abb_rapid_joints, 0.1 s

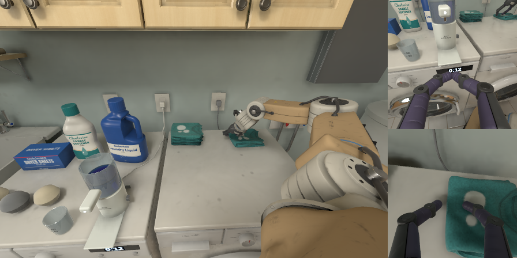R joints 109 91 -119 87 -46 -27 -149, 387 -732 35, 45 -49 -75, -69 -72 6, 37, tips 0 -27 146, 0 26 146. L joints 7 26 -28 138 -46 -43 142, 338 32 61, 54 -73 -41, -81 -59 0, 0, tips 0 7 145, 0 -7 146. Torso joints 458. Base. Head -49 32. Camera 82 -70 500, 56 -64 -52, -75 -66 0
T_ROB_R: MoveAbsJ [109.1,90.8,-119.2,87.0,-45.5,-27.2,-149.1], vmax, fine, tool0;
T_ROB_R: g_MoveTo 36.8;
T_ROB_R: Set_thumb [0.0,-26.9,145.8];
T_ROB_R: Set_index [0.0,26.5,146.4];
T_ROB_L: MoveAbsJ [7.2,26.2,-27.8,137.7,-46.4,-43.0,141.8], vmax, fine, tool0;
T_ROB_L: g_MoveTo 0.0;
T_ROB_L: Set_thumb [0.0,6.7,145.1];
T_ROB_L: Set_index [0.0,-6.8,146.0];
Set_torso [458.0];
Set_base [0.0,0.0,0.0];
Set_head [-48.7,31.5];

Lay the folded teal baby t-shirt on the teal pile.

T_ROB_R: MoveAbsJ [108.2,90.6,-119.9,86.9,-44.0,-27.0,-149.0], vmax, fine, tool0;
T_ROB_R: g_MoveTo 36.5;
T_ROB_R: Set_thumb [0.0,-26.2,146.0];
T_ROB_R: Set_index [0.0,26.6,146.4];
T_ROB_L: Set_thumb [0.0,3.9,144.2];
T_ROB_L: Set_index [0.0,-2.6,144.4];
